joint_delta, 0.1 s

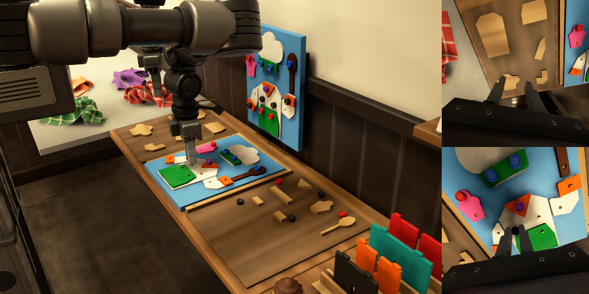R joints 82 -3 -113 103 -69 -12 18, 381 -2 45, 0 0 -100, -4 -100 0, 16. L joints 104 37 -125 137 -64 -10 -13, 365 262 149, 0 0 -100, -28 -96 0, 41. Torso joints 893. Base. Camera 153 -964 607, 27 83 -48, 94 -34 -6

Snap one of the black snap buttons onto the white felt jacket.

R498504499500504495496485 B500500500
